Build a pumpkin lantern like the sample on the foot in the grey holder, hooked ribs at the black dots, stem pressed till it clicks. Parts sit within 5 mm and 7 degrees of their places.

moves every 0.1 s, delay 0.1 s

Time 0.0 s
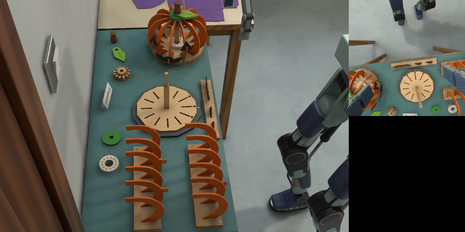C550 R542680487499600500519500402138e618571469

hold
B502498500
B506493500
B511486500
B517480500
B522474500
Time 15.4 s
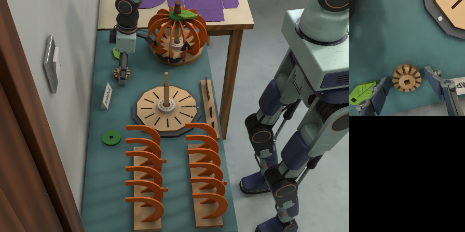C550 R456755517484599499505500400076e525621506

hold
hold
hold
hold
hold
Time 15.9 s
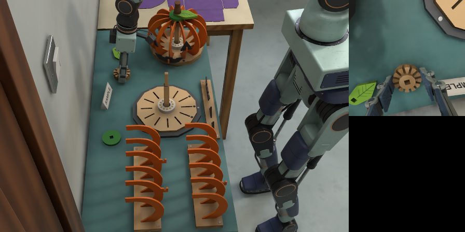C550 R456755517484599499505500400056e525621506

hold
R500489500e503492496
R500476499e507483494
R503462497e513473493
R507456494
R511448488
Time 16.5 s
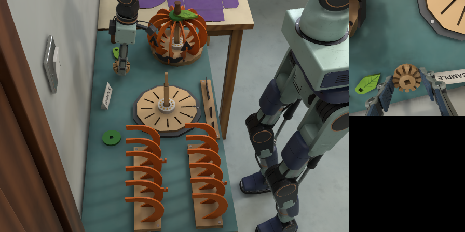C550 R458740516483599499505500400056e530610503

R518447482
R525449476
R529456470
R533461465
R537468462
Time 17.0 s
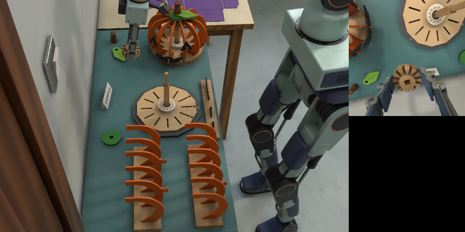C550 R469717503483599499505500400056e545592496

R540477460
R541486458
R539495460
R535501464
R524507475
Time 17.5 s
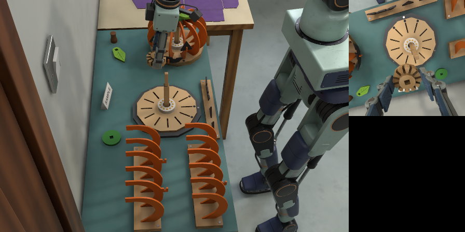C550 R492708480484599499505500400056e566578485

R514509485
R507507494
R502503498
hold
hold
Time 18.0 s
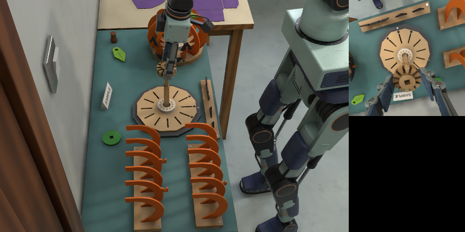C550 R496711476484599499506500400056e567578483

R500501500
R500502501
R501503501
R501504500
R500505500
R500506500
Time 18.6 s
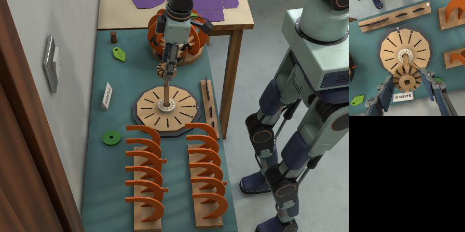C550 R496712477484599499506500400056e566579483

R500506500
R501506500
R501505501
R501505501500500500500
R500505500
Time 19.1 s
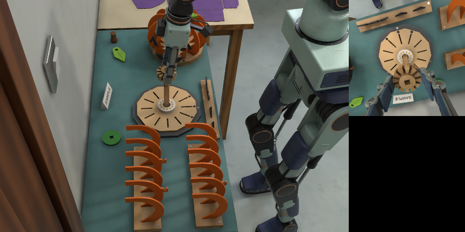C550 R496716477484599499506500400056e563580483

R500506500
R500506500
R500505500
R500505500
R500505500
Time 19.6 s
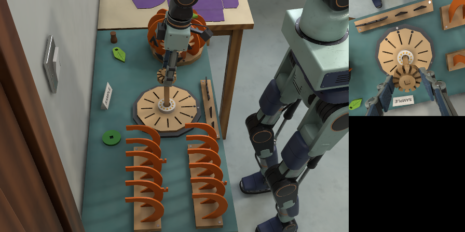C550 R496719477484599499505500400056e561581482

R500505500
R500505500
R500506500
R500506500
R500505500
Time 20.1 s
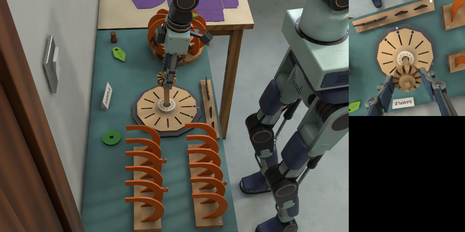C550 R496722477484599499506500400056e559583482

R500505500
R500505500
R500505500
R500505500
hold
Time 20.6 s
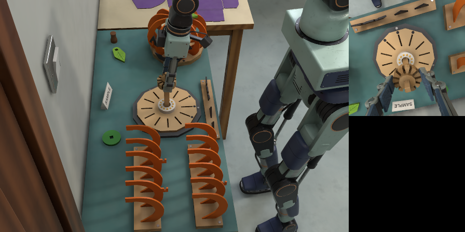C550 R496724476484599499506500400056e557584482

R500501500
hold
hold
R500500500500500500516
hold
hold
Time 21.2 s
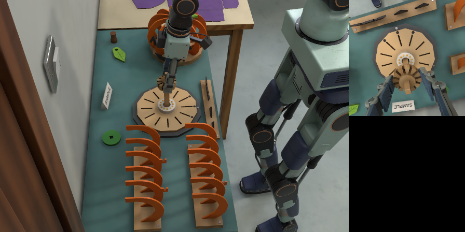C550 R496725476484599499506500400057e557584482

hold
hold
hold
R500493500
R500479500
R504468493
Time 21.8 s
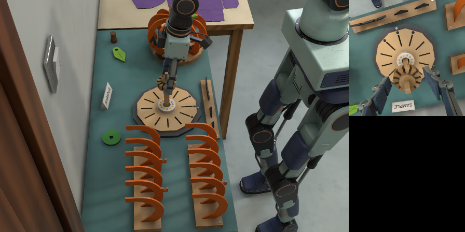C550 R496724476484599499506500400072e558584482

R511465481500500499500
R520472467501500497460
R527481455501500496460
R531489448501500496460
R533497446500500496461
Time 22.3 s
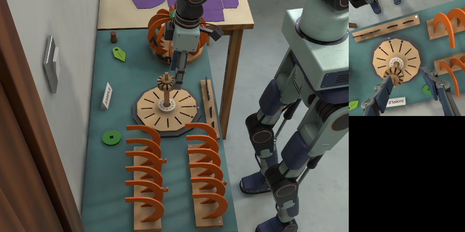C550 R505708460488599499505500400053e574576477

R531503448500500496500
R528507452500500496500
R522511463500499497500
R512515481499499498500
R504514493499500499500
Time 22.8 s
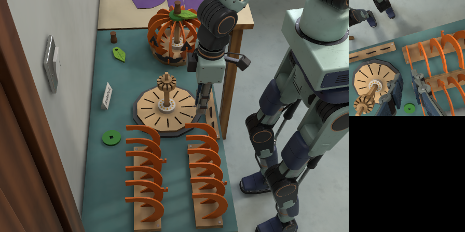C550 R519710437493600500506501400020e576578469

R500508499
hold
R501501500
hold
hold
